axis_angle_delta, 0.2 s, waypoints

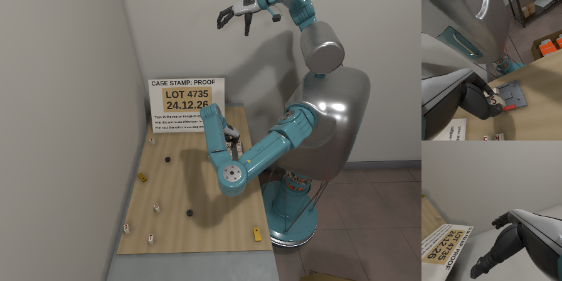R 444 67 584, 43 -12 -89, 76 58 29, 96, tips 15 -12 123, 21 106 124, 4 106 125. L 312 292 164, 8 13 -99, 56 82 15, 11, tips 16 -28 124, 16 -63 125, 6 -44 66. Base. Camera -25 899 925, 40 -57 -72, -82 -57 -1

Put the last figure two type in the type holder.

right position: 0.0 0.0 0.0
left position: -2.3 -4.4 -3.0; rotation: 0.05 -0.02 -1.00 13.5; gripper: 0.0; thumb: 0.1 -0.5 -0.1; index: 0.1 0.5 -0.2; middle: 0.0 0.0 0.0
